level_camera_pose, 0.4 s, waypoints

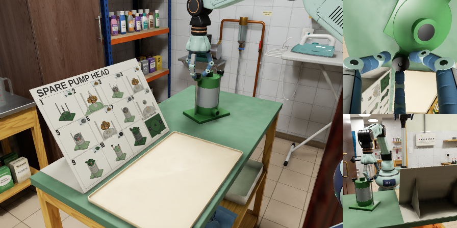R 104 301 1045, 0 100 0, 56 0 -83, 36, tips 0 -26 146, 23 13 146, -22 13 147. Base. Camera 1296, 0 42 91, 100 -1 0
R526575511500600500556500417036t500500500i500500500m500500500 B500500500

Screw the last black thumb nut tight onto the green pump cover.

R526576511500600500552500415027t500503500i496498500m505498499
